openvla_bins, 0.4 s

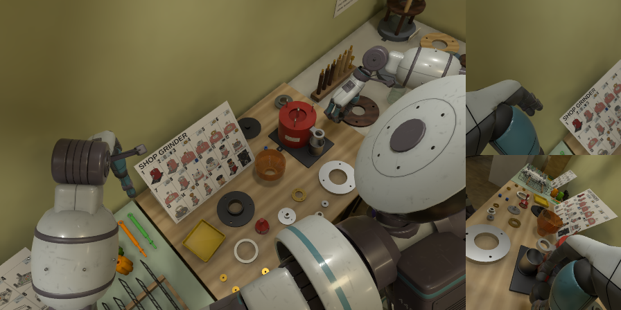R 431 -163 1319, 9 52 85, -90 42 -16, 31, tips 22 32 153, 34 84 154, 9 83 154. L -281 36 833, 9 53 84, 45 73 -51, 119, tips 21 14 152, 30 -130 154, 6 -130 154. Base. Camera 1208, -9 -53 -85

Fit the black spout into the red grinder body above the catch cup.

91 150 71 127 121 116 35 128 128 128 128 128 128 128 128 128 128 128 128 128 128 128 255 128 128 128 128 128 128 128 128 128 128 128 128
